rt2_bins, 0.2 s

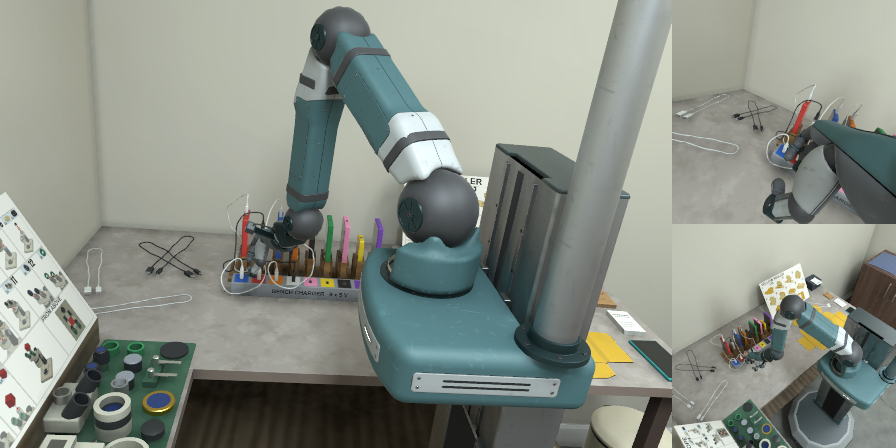R 351 -407 132, 42 -4 -91, 10 -99 9, 18, tips 17 24 107, 17 70 108, 6 44 74. Base. Camera 275 740 707, -9 -93 -37, -99 6 10

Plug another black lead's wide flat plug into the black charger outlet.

0 148 100 123 130 124 124 209 128 128 128 128 128 128 128 128 128 128 128 128
